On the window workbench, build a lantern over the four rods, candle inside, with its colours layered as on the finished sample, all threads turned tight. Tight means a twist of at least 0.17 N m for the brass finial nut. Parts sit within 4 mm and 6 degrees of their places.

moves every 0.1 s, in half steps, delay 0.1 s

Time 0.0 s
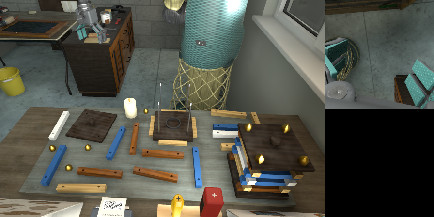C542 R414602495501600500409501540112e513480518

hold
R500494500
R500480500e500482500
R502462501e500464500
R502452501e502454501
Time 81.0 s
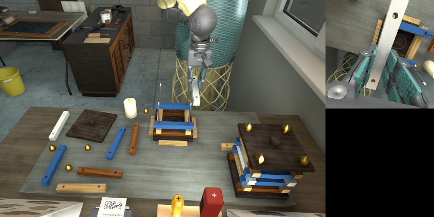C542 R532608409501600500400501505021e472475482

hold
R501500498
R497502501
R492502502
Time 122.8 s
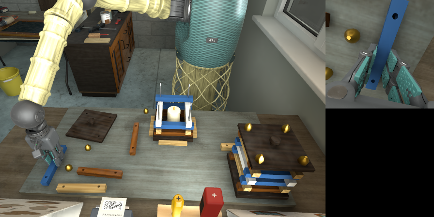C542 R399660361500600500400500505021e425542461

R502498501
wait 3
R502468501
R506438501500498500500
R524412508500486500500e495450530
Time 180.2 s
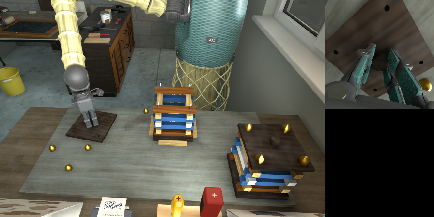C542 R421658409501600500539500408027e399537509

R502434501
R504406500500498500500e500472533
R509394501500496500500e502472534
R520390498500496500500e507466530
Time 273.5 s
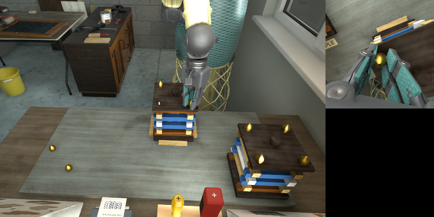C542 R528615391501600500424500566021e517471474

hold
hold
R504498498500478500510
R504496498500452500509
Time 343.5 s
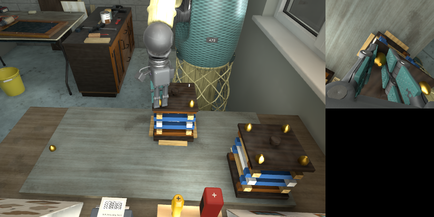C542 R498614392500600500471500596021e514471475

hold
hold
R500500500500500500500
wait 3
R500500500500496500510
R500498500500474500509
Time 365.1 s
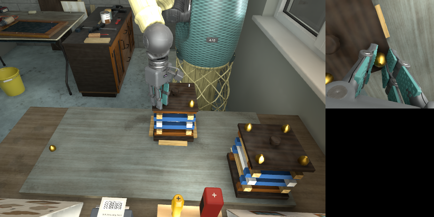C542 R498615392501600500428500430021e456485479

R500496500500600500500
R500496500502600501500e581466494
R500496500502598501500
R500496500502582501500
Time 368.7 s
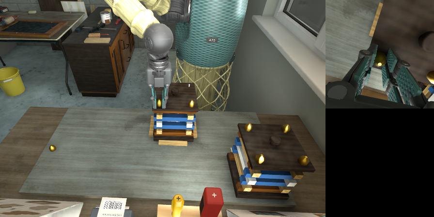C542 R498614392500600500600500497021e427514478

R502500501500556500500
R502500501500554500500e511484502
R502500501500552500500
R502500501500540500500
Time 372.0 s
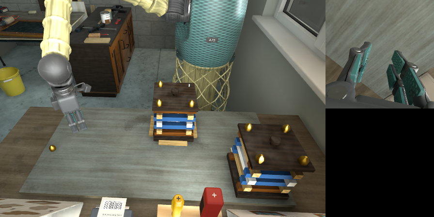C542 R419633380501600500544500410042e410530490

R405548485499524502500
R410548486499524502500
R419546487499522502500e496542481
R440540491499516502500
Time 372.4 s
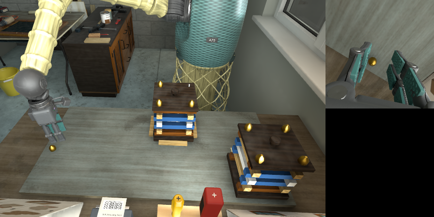C542 R398644377501600500527500404042e409538486

R463532495499508502500
R486514496
R499502497
hold
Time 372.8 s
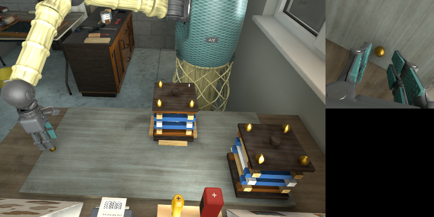C542 R388652376501600500520500402042e408544483

hold
R502520501500502500500
R502542504
R502548504
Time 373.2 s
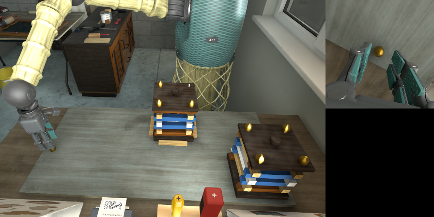C542 R389652375500600500520500402042e408545482

R502536501
R502518501
hold
hold
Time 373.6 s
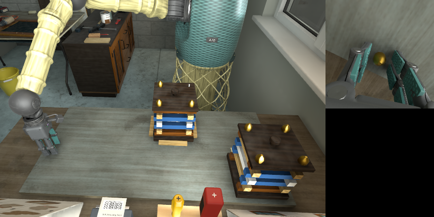C542 R389661376500600500519500402042e409548480

R502498501498500499460
R503498499500500500460
R501498498500500500460
hold
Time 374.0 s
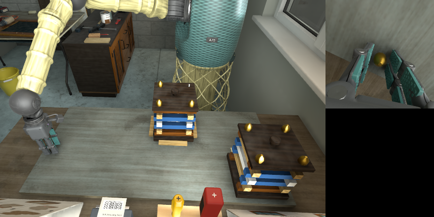C542 R389661376501600500519500402034e408548480

R502498501
hold
hold
hold
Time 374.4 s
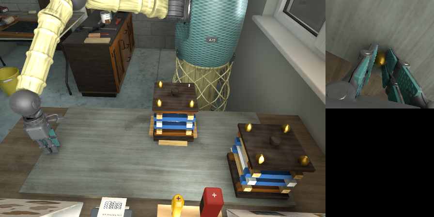C542 R389661376501600500519500402021e408548480

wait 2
R502468501
R506436501
R525412509500492500500e494460532
R548408518500486500500e492454542
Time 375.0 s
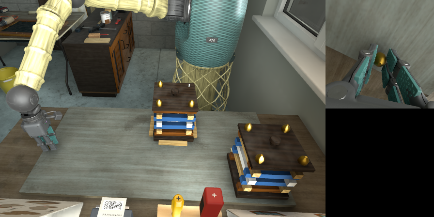C542 R389655376501600499519499402021e408545482

R569418525502482501500e494452543
R583432529502482501500
R594446531501482498500
R600454532501482498500
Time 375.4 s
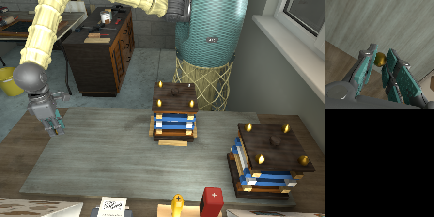C542 R400639380500600499529499404021e407534492

R602460533503482499500
R604462534503482499500e503472521
R605464533501484498500
R604464534501484498500
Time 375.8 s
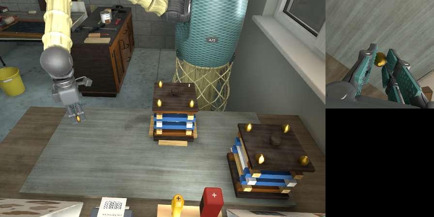C542 R424629388500600500543500410021e407526498

R604464534501482498500
R605464535501482498500e511474509
R604464534501482498500e511476505
R602464533501482498500e516472501
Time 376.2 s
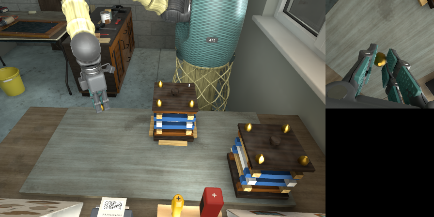C542 R446621395500600499554499416021e409519501

R605464533501482498500e521468497
R606464534501482498500e523470493
R605464535501482498500e524468492
R604466534503482499500e527468486
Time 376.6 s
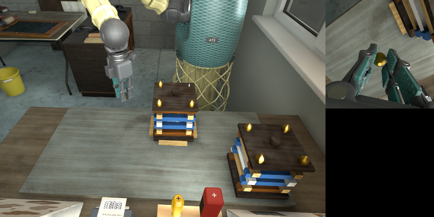C542 R467613403500600499565499424021e414513501

R605464533501482498500e530466486
R605464533501482498500e533466485
R604464534501482498500e535466482
R605464535501482498500e539466480
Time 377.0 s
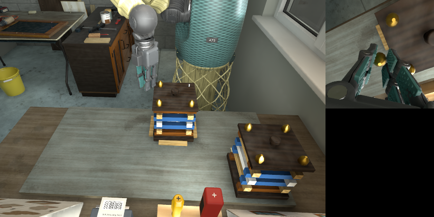C542 R486607409500600499574500432021e420505499

R605466533501482498500e543464477
R605468533501482498500e545466474
R606476534501482498500e550468470
R605492535501482498500e554472463
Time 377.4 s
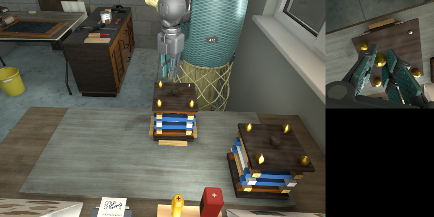C542 R511598418500600499583500444021e430497494

R591524529501484498500e548486454
R567552521501484498500e538500446
R536562511501488498500e523512453
R514556504501490498500
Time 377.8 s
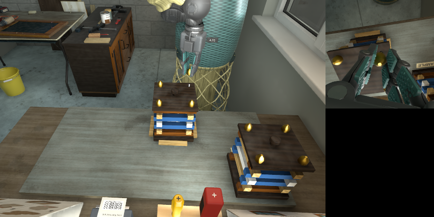C542 R529602424499600500589500455021e441492485

R503532502
R502510501
hold
hold
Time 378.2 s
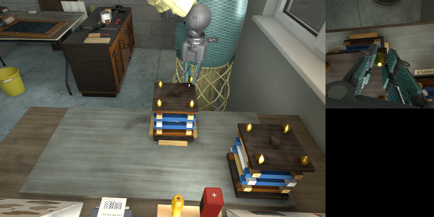C542 R531610425500600500591500459021e442495481

R500500500
hold
R500500500
R498500499
hold
R500500500
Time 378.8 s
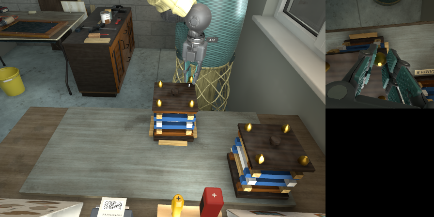C542 R531610424500600500591500459021e442495481

hold
hold
R498500499
R496500495
R496500491
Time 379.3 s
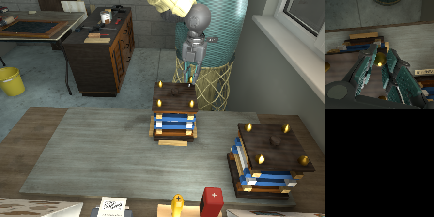C542 R530610424500600500591500459021e442495481

R497500489
R496502491
R495502490
R495502490
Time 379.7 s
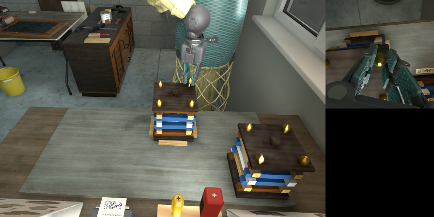C542 R529610422500600500591500459021e441496480

R499504494
R501506498497500501500
R502508501
R501510503
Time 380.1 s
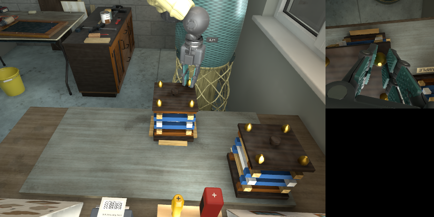C542 R529611421500600500591500459021e442496479

R500514500
R500510500
R500498500
hold
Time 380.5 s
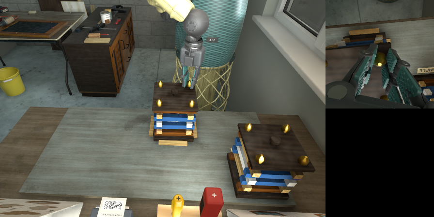C542 R529613421500600499591500459021e442496479

hold
hold
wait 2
R500500500500522500500
R500500500501548498500
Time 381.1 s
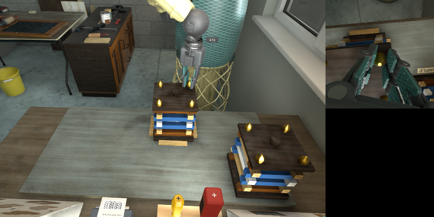C542 R529613421500600499590499457021e442496479

R500500500500572500500
R500500500500590500500e543458510
R500500500500596500500
R500500500500596500500
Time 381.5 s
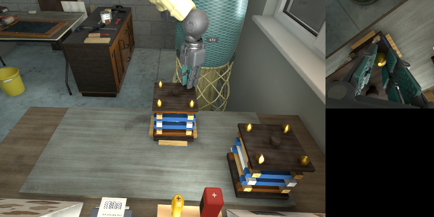C542 R529613421501600499560499420021e448489481

R500500500500598500500
R500500500502598501500e567452514
R498500499502596501500
R498500499500596500500
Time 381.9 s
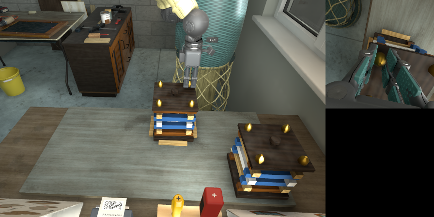C542 R529613421501600499483499401021e462478484

R498500499500596500500
R498500499502596501500e584460513
R498500499502598501500
R498500499500598500500
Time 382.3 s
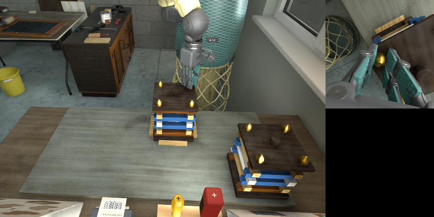C542 R529613421501600500422500437021e478469487

R498498499500596500500e589470513
R498498499500594500500
R498498499500580500500
R498498499500560500500e553490505
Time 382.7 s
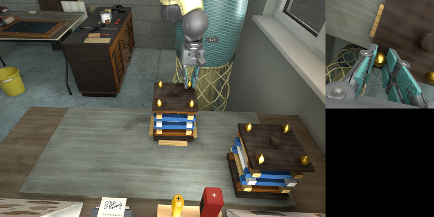C542 R529613421501600499400501503021e497463490

R498498499500534500500
hold
hold
R500500500500500500500
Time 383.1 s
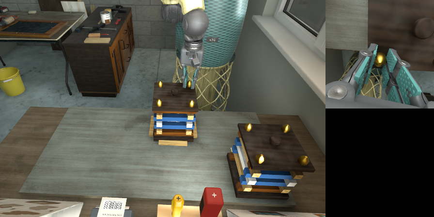C542 R529613421501600499403501525021e505461491

hold
hold
hold
R500500500500500500500
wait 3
R500500500500496500510
R500500500500474500509
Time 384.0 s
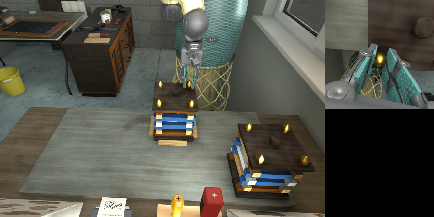C542 R529613421501600499403501526021e505461491

R500500500500450500500
R498500499499424502500
R500500500501404503500
R502500501502396501500
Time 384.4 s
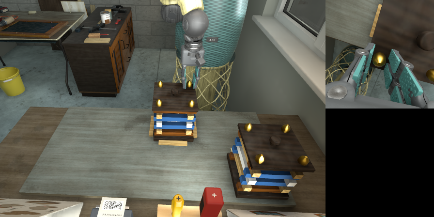C542 R529613421501600499400501500030e497463490

R500500500500394500500e394538485
R499500502500394500500
R499500502500394500500
R502500501500394500500
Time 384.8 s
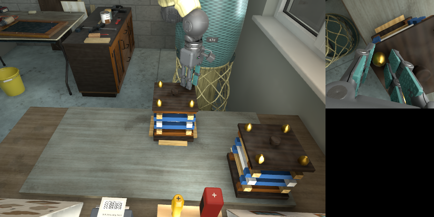C542 R529613421500600499437500422030e476470487

R503500499500394500500
R502500501500394500500e420556481
R500502500500396500500
R500502500500394500500e433558482
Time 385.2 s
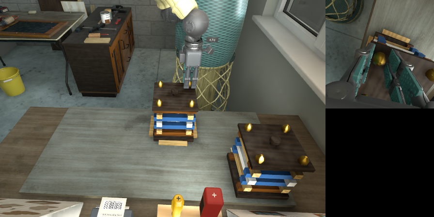C542 R529613421500600499512499401030e458481483

R502500501500394500500
R502500501500394500500e446556485
R502500501500394500500
R502500501500394500500e456552487
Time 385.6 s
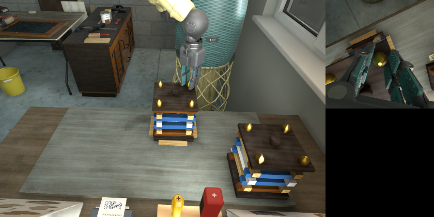C542 R529613421500600499580499439030e444493479

R502500501500394500500
R502500501500394500500
R502500501500398500500e469544490
R502500501500416500500
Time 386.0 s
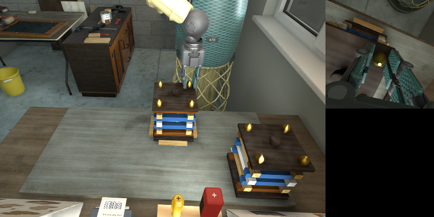C542 R529613421500600500599500515030e436503477

R500500500500442500470
R501500498500490500500
R503500499500536500500e506490501
R503500499500572500500
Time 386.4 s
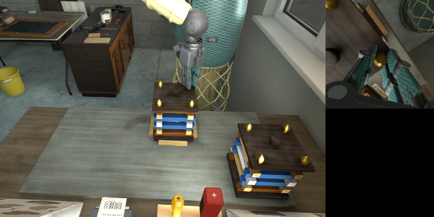C542 R529613421500600500584500555022e433508475

R502500501500594500500
R502500501500604500500e530456512
R500500500500606500500
R500500500500606500500e538454512
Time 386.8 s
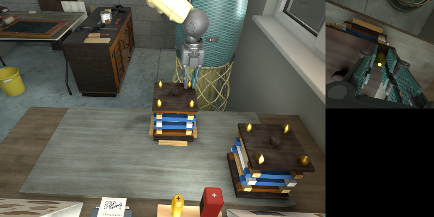C542 R529613421500600499600500492021e438501477

R500500500500604500500
R500500500500604500500
R500500500500604500500e554448512
R500500500500604500500
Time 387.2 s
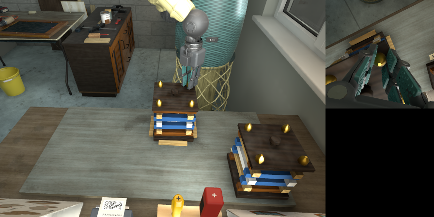C542 R529613421501600499565499424021e447490480

R500500500500604500500
R500500500500604500500e570448516
R500500500502604501500
R498500499502604501500
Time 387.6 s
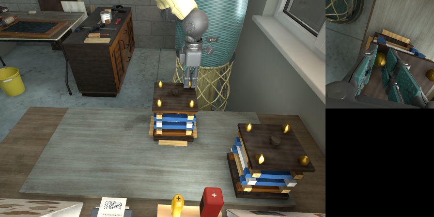C542 R529613421501600499502499400021e461479483

R498498499500604500500
R500498500500604500500e588456518
R498498499500604500500
R498498499500604500500
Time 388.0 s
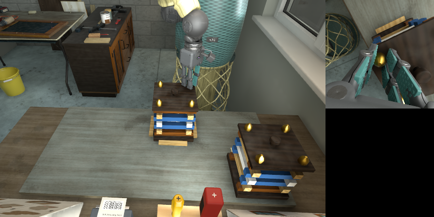C542 R529614421501600499424500435021e479469487

R500498500502604501500e595470515
R498498499502604501500
R498498499499602502500
R498498499499602502500e597482511
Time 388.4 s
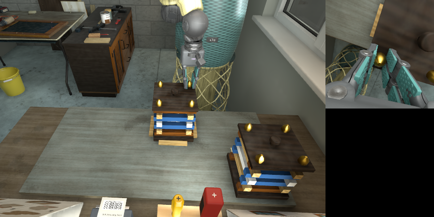C542 R529614421501600500400501498021e498463490

R498498499499600502500
R498498499500584500500
R498498499499562502500
R498498499501534503500
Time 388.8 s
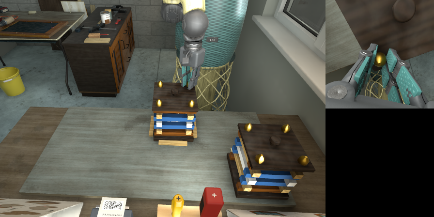C542 R529614421501600499430501571021e516460492

hold
hold
R500500500500500500500
hold
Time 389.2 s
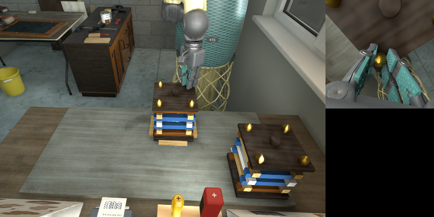C542 R529614421500600499442501581021e521460493

hold
hold
R500500500500500500500
hold
hold
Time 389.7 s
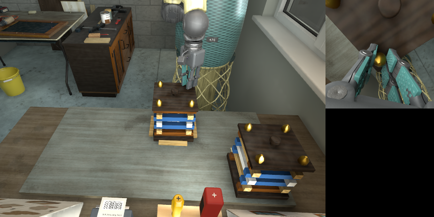C542 R529614421500600499443501582021e522460493

hold
R500500500500494500510
R500498500500472500509
R499498497500448500500
R500500500502424501500
